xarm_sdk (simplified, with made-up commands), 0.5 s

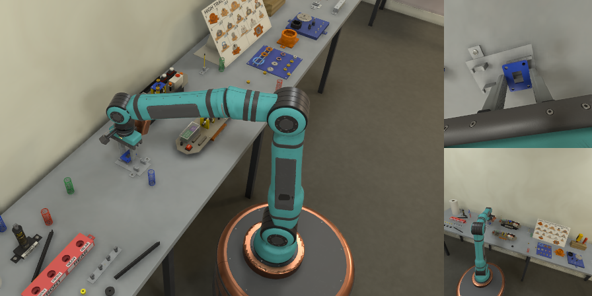R 662 -16 891, 0 0 -100, 93 -37 0, 39. Camera 201 1031 2125, 8 -68 -73, -98 -17 6
arm.set_servo_cartesian([661.6, -16.0, 891.3, -179.8, 0.0, 68.0])
arm.set_gripper_position(298)

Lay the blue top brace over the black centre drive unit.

arm.set_servo_cartesian([595.2, -78.7, 949.8, -179.8, 0.3, 68.5])
arm.set_gripper_position(253)
